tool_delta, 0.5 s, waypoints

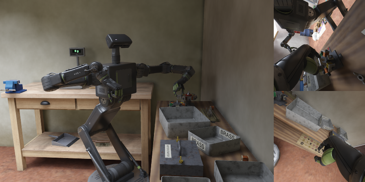R -129 347 1348, -1 100 1, 98 1 -21, 13, tips 15 27 124, 15 67 126, 7 43 74, -10 40 66, -21 39 60. L 318 426 1808, 2 83 -56, 100 0 4, 15, tips 15 -27 124, 15 -68 125, 7 -45 62, -10 -42 56, -22 -41 51. Base. Camera 562, 0 21 98, 100 2 0

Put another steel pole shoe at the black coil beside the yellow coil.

R500500500500500500501t501500500i500500500m500500500r500500500l499500500 L523484505510496513485t501485496i502515496m500501501r500500500l500500500 B500500500
